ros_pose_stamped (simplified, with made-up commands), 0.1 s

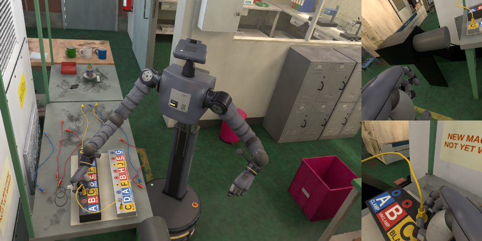R 716 -188 50, 26 55 -79, 94 -34 7, 2, tips 20 35 106, 19 58 108, 6 45 62, -10 43 56, -22 42 51. L 396 462 153, 9 -19 -98, -98 17 -13, 36, tips 15 -12 111, 15 -82 112, 6 -43 74, -10 -40 66, -21 -39 60. Base. Camera 1509 534 1237, -78 -28 -55, -42 89 14
right_pose: {position: {x: 0.7155, y: -0.1883, z: 0.0504}, orientation: {x: -0.769, y: -0.553, z: -0.281, w: 0.154}}
right_gripper: {position: 0.0021}
right_thumb: {thumb_x: 0.0201, thumb_y: 0.0347, thumb_z: 0.1060}
right_index: {index_x: 0.0185, index_y: 0.0581, index_z: 0.1077}
right_middle: {middle_x: 0.0060, middle_y: 0.0455, middle_z: 0.0622}
right_ring: {ring_x: -0.0100, ring_y: 0.0435, ring_z: 0.0558}
right_little: {little_x: -0.0221, little_y: 0.0416, little_z: 0.0505}
left_pose: {position: {x: 0.3965, y: 0.4616, z: 0.1532}, orientation: {x: 0.634, y: -0.766, z: 0.103, w: 0.025}}
left_gripper: {position: 0.0355}
left_thumb: {thumb_x: 0.0146, thumb_y: -0.0120, thumb_z: 0.1114}
left_index: {index_x: 0.0151, index_y: -0.0816, index_z: 0.1119}
left_middle: {middle_x: 0.0058, middle_y: -0.0434, middle_z: 0.0739}
left_ring: {ring_x: -0.0101, ring_y: -0.0405, ring_z: 0.0658}
left_little: {little_x: -0.0215, little_y: -0.0392, little_z: 0.0596}
base: {forward: 0.0000, left: 0.0000, turn_left: 0.000}

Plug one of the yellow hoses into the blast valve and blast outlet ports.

right_pose: {position: {x: 0.7147, y: -0.1893, z: 0.0383}, orientation: {x: -0.772, y: -0.552, z: -0.274, w: 0.156}}
right_gripper: {position: 0.0000}
right_thumb: {thumb_x: 0.0203, thumb_y: 0.0583, thumb_z: 0.0900}
right_index: {index_x: 0.0235, index_y: 0.0359, index_z: 0.0916}
right_middle: {middle_x: 0.0060, middle_y: 0.0455, middle_z: 0.0623}
right_ring: {ring_x: -0.0101, ring_y: 0.0435, ring_z: 0.0558}
right_little: {little_x: -0.0216, little_y: 0.0415, little_z: 0.0505}
left_pose: {position: {x: 0.3980, y: 0.4606, z: 0.1529}, orientation: {x: 0.634, y: -0.766, z: 0.102, w: 0.025}}
left_gripper: {position: 0.0353}
left_thumb: {thumb_x: 0.0145, thumb_y: -0.0119, thumb_z: 0.1113}
left_index: {index_x: 0.0147, index_y: -0.0821, index_z: 0.1120}
left_middle: {middle_x: 0.0058, middle_y: -0.0434, middle_z: 0.0740}
left_ring: {ring_x: -0.0101, ring_y: -0.0405, ring_z: 0.0660}
left_little: {little_x: -0.0212, little_y: -0.0392, little_z: 0.0596}
base: {forward: -0.0002, left: 0.0000, turn_left: 0.000}
